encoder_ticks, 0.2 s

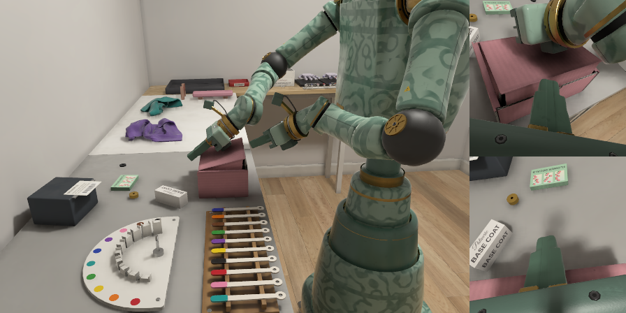R joints 57 11 -91 78 20 -73 -69, 571 -7 86, 79 7 -60, 6 -100 -4, 0. L joints 33 43 -79 125 -2 -57 -99, 391 49 138, 71 -51 -49, -58 -82 2, 0. Torso joints 392. Base. Camera 479 971 468, -3 -93 -37, -100 4 -2
2695,2177,1018,2932,2273,1213,1260,0,2421,2536,1147,3469,2029,1400,922,0,392,0,0,2048

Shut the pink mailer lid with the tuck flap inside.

2681,2174,1011,2929,2208,1205,1300,2,2423,2588,1155,3496,2007,1443,928,3,392,0,0,2048
